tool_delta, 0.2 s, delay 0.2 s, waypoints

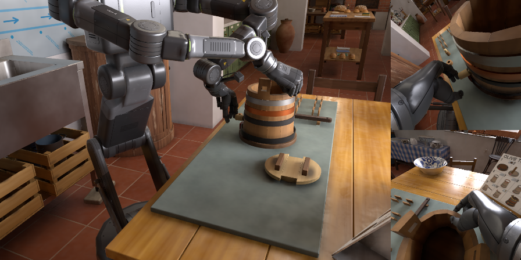R 309 331 1025, 26 86 44, 90 -5 -43, 1, tips 16 36 123, 16 58 125, 7 45 63, -10 43 56, -22 41 51. L 118 448 1110, 12 99 -6, -47 0 -88, 31, tips 15 -24 125, 24 -70 126, 6 -69 126, -10 -40 66, -21 -40 59. Base. Camera 1315, -1 41 91, 100 2 0

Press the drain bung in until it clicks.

R498498503502500500501t503527487i507467482m500500500r500500500l501499501 L488502499499500501499t500500500i503502500m500500500r500500499l500500500 B500500500
